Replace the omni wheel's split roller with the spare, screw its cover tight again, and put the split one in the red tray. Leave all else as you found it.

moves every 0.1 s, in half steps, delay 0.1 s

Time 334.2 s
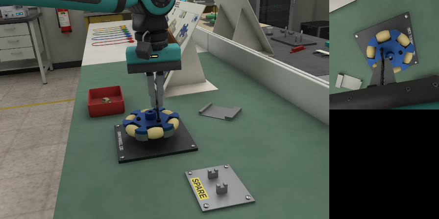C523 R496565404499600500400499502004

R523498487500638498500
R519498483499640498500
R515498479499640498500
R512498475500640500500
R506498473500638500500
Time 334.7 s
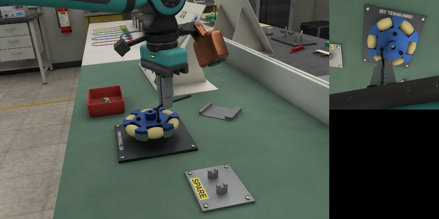C523 R500565402500600501453499588004

R501498470499638502500
R495498471498640502500
R489498474498638500500
R484498477496634501500
R481498480496632502500
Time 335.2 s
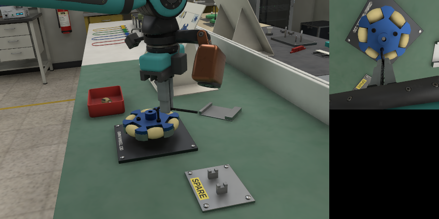C523 R500565396501600501554499584004

R476498486498632501500
R479498490499608502500
R487498495499564502500
hold
hold
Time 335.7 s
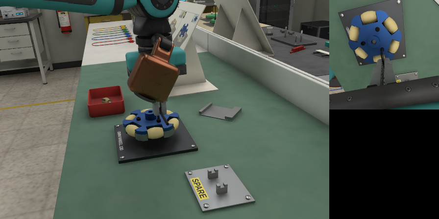C523 R497565393500600500598500522004

R498498500
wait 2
R498498500500502500500
hold
R496498501
hold
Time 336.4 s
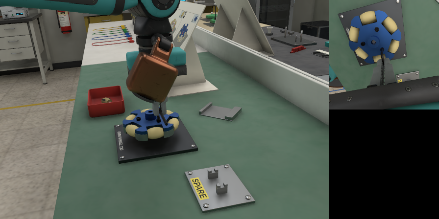C523 R497565393499600500598501521004

hold
R500492500502484500500
R504486501502464500500
R511486505502428500500
R514490510501396498500
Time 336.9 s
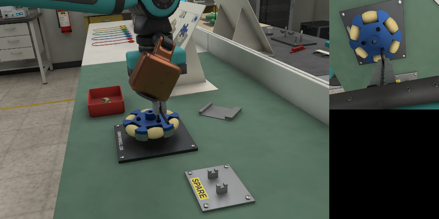C523 R497564394499600500596501529004

R516496513501376498500
R515496517501370498500
R512496520501368499500
R506498523502364499500
R500498526500362500500
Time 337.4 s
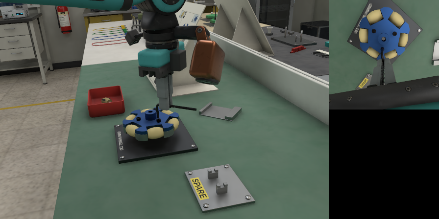C523 R500563396500600500548500588004

R495498525500360500500
R491498524500370500500
R490498516502392500500
R490498511503420499500
R492500504503448499500
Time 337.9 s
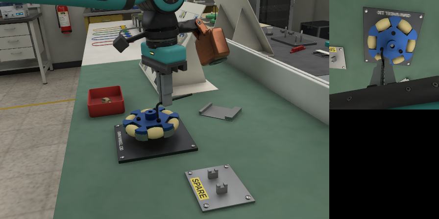C523 R500563402500600499444500583004

R494504500
R497508500500496500500
R500508500500506500500
R500508500
R500508500500504500500
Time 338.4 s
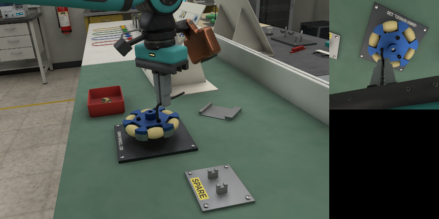C523 R499564403500600500428500569004

R499506499
hold
hold
R499498499500498500500
R500492500500494500500
R500494500500492500500
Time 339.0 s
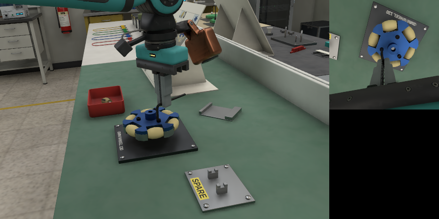C523 R499565403500600500428500570004

R500496500
R499504499501502499500
R500508497501508499500
R500506497500508500500
R499504499500506500500
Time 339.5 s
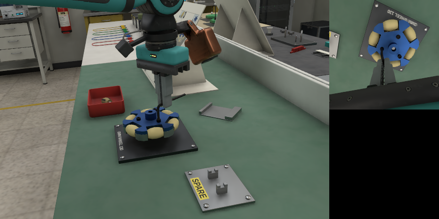C523 R500565403500600500427500568004

R499500499
hold
hold
R503500492500544500500
R507498484500588500500
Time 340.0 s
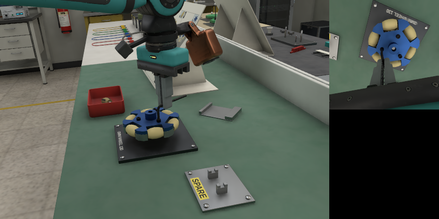C523 R500565403500600500429500570004

R507498477500622500500
R506498473499630502500
R501498470499632502500
R495500471500632502500
R489498474498632500500
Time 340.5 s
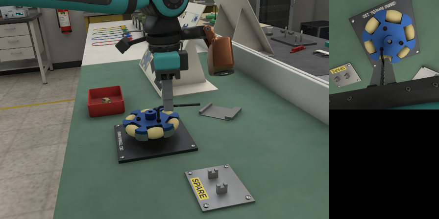C523 R501565399500600501502499600004

R484498477498630500500
R482498480499630503500
R478498484500628503500
R476498488500622503500
R476498492499610502500
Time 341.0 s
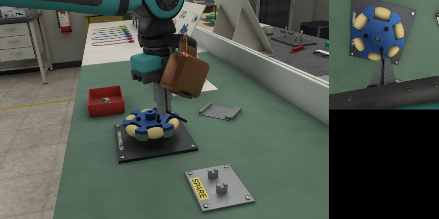C523 R499565394501600501585499553004

R478498496501592503500
R482500498502572502500
R488500499502544502500
R492500498500522502500
hold
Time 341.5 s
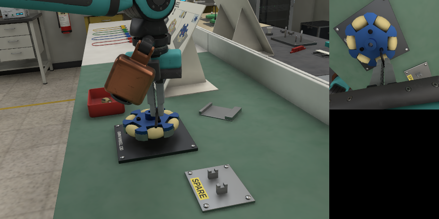C523 R495565393501600500600499491005

hold
hold
R500498498500478502500
R504498498500458502500
R506490497500460502500
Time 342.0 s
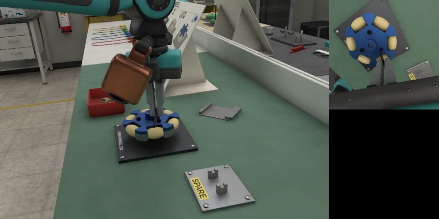C523 R495565393501600500600499491004

R504482498500468500500
R510476501500444498500
R516476506500408498500
R521480510500380498500
R520482515500370500500
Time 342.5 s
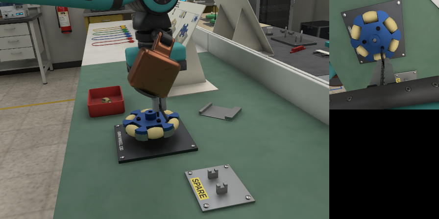C523 R497562393500600500595500533004

R516480521501368498500
R511480526501366499500
R505482534500368497500
R499490540499368498500
R494494543500368500500
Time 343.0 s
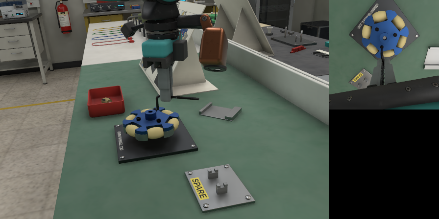C523 R501559398500600500523500597004

R488496543500366500500
R483496540502366500500
R478496539502366501500
R475498534502368501500
R472498531500368500500
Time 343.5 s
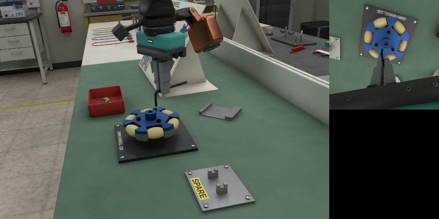C523 R499558407500600500430500571004

R469498526502368499500
R469496519502368499500
R468496514500368500500
R470498508500366502500
R472498504500366502500
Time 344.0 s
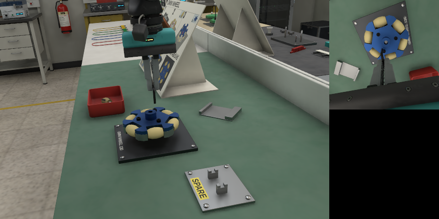C523 R493558413501600500401501488004

R476498500499374502500
R484496498500412500500
hold
hold
hold
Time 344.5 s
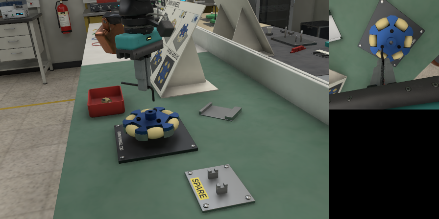C523 R488558414500600500447500416004

hold
R496510498500494500500
R496522498500488500500
R496528498500488500500
R499522498
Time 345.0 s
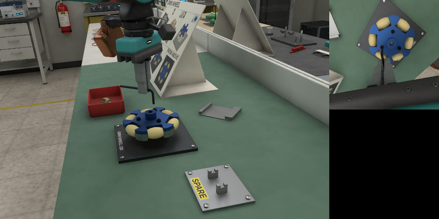C523 R488561414500600500451500413004

R500516500500504500500
R500514500500510500500
R500508500500510500500
hold
hold
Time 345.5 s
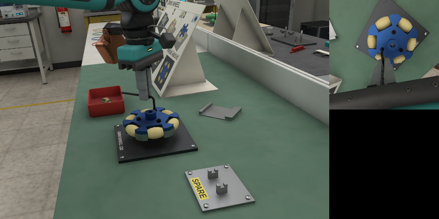C523 R488564414500600500448500414004

hold
R504500507500546500500
R510500513500592500500
R517498515501626502500
R521498510503632500500
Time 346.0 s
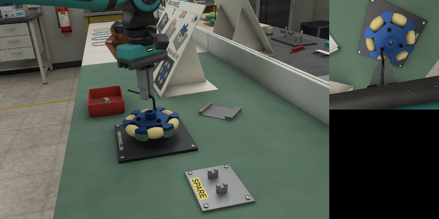C523 R489564415500600499423500436004

R524498507503634499500
R525498502501636498500
R525498495500636498500
R524498489500636498500
R523498484500634500500
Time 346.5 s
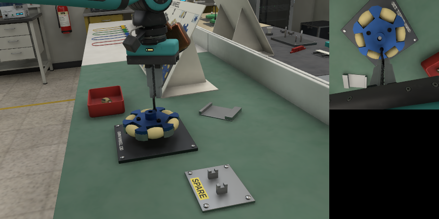C523 R495564416500600500406499533004

R519498480500634500500
R515500476498634501500
R508498473499636499500
R502498471498636499500
R498498472498634499500
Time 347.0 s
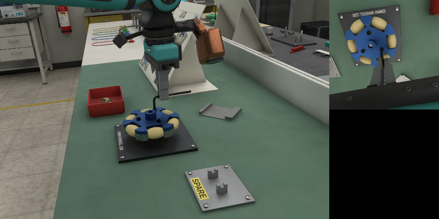C523 R499564413500600501469499595004

R493500473498634502500
R487500475498634502500
R483500478499636503500
R479500480501634502500
R476500484501634502500
